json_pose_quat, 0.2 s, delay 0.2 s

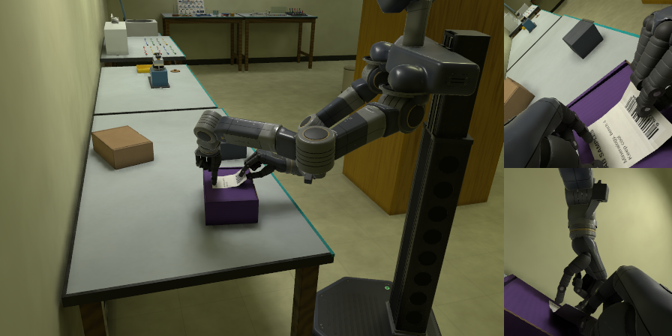R 510 162 104, 80 17 -57, 56 11 82, 0, tips 15 42 123, 17 53 125, 7 45 63, -10 43 56, -22 42 50. L 600 186 98, 0 0 -100, -26 97 0, 13, tips 15 -27 124, 16 -66 125, 6 -43 74, -10 -41 66, -21 -39 60. Base. Camera 338 1362 677, 11 -90 -41, -99 -13 2
{"right": {"position": [0.510, 0.162, 0.104], "rotation": [0.292, 0.559, 0.687, 0.361], "gripper": 0.000, "thumb": [0.015, 0.042, 0.123], "index": [0.017, 0.053, 0.125], "middle": [0.007, 0.045, 0.063], "ring": [-0.010, 0.043, 0.056], "little": [-0.022, 0.042, 0.050]}, "left": {"position": [0.600, 0.186, 0.098], "rotation": [0.000, -0.129, 0.992, 0.000], "gripper": 0.013, "thumb": [0.015, -0.027, 0.124], "index": [0.016, -0.066, 0.125], "middle": [0.006, -0.043, 0.074], "ring": [-0.010, -0.041, 0.066], "little": [-0.021, -0.039, 0.060]}, "base": [0.000, 0.000, 0.000]}

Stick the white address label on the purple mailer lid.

{"right": {"position": [0.510, 0.161, 0.102], "rotation": [0.291, 0.559, 0.687, 0.361], "thumb": [0.017, 0.052, 0.119], "index": [0.019, 0.041, 0.120]}, "left": {"position": [0.599, 0.186, 0.088], "thumb": [0.015, -0.028, 0.124], "index": [0.015, -0.067, 0.125], "ring": [-0.010, -0.040, 0.066]}}
